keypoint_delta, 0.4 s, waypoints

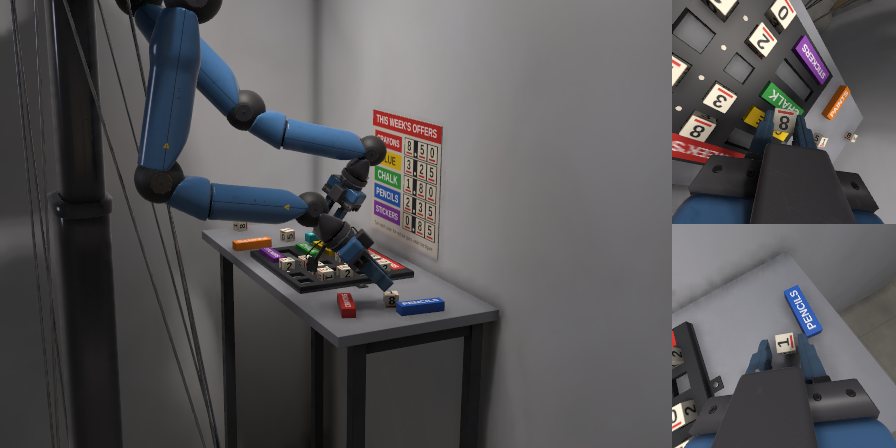R 106 604 1862, 70 71 5, 7 0 -100, 39. L -26 570 2208, -51 86 8, -72 -48 51, 29. Base. Camera 663, 0 25 97, 100 -1 0

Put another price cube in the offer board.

R500500500 L493501451522522455497485429
